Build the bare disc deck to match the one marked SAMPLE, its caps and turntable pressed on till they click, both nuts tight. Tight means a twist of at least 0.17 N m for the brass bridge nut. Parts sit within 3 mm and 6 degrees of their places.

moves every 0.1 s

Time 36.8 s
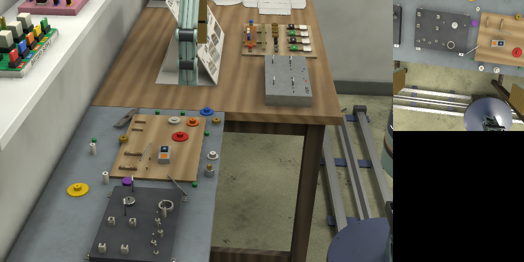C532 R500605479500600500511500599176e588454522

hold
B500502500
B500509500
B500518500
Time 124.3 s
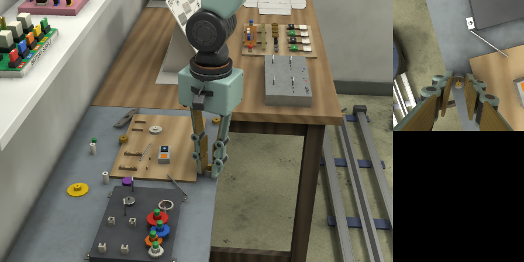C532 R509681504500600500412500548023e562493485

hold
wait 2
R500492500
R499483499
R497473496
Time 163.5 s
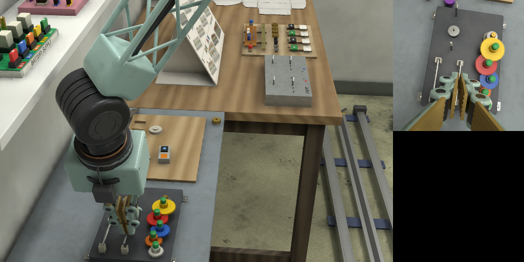C532 R467673446504594533599499489003e542506432

hold
hold
R500501501
R500503501
R500505501
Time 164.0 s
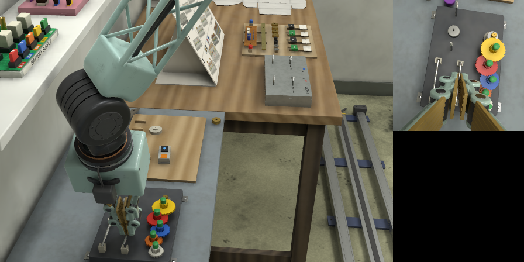C532 R467674446504594533599499489003e542507433

R500505500
R500504500
R500504500
R500504500
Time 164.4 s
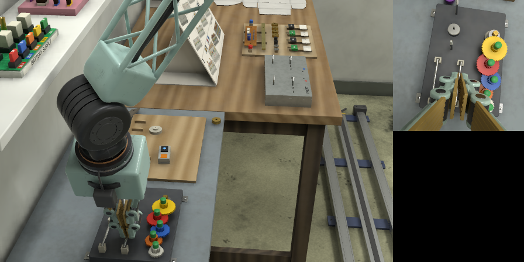C532 R467676446504594533599499489003e541508432

R500504500
R500503500
hold
R500500500
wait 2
R500500500500500500510
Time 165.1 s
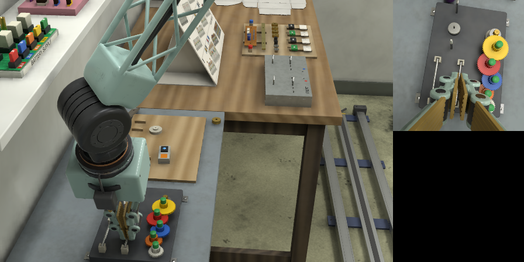C532 R467677446504594533599499489003e540508432

R500500500500500500506
hold
hold
R500497500
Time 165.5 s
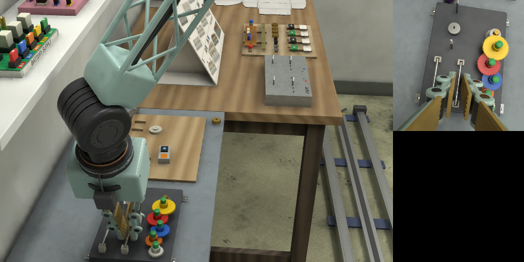C532 R467677446504594533599499489012e540508432

R500490500
R501482502
R501474506
R503473517499499500500
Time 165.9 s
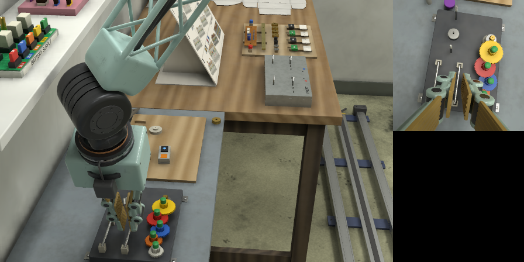C532 R467670447504594533599500489012e544504433

R507479533497498500500
R509486547495498500526
R510488556494498500500
R512488559494498500500
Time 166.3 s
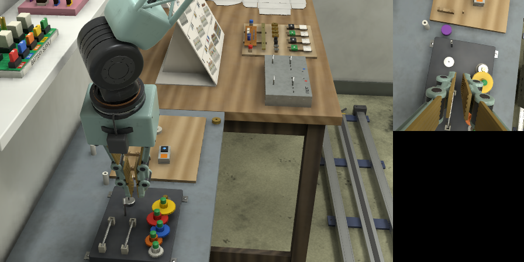C532 R470663462502596528600500492012e551497447

R512490558495498500500
R511497556496498500500
R511506556496498500500
R511512557496498500500
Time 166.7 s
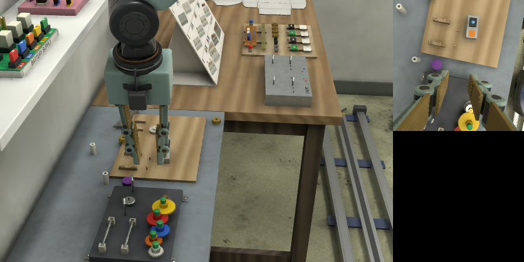C532 R476661490501598518600500496038e557493464

R511516558495498500500
R510517555496498500500
R510516551497498501500
R507514539498499501500
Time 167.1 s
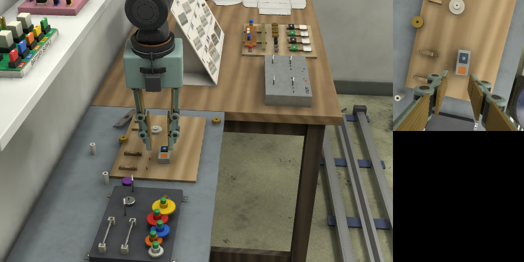C532 R480667512501599511600499499038e556497482

R505511524
R501509509501500500500
R500507501
R500506500
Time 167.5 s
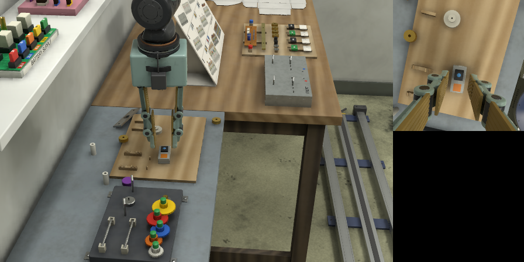C532 R482672520500600508600500499038e554499487

hold
hold
hold
R500505499
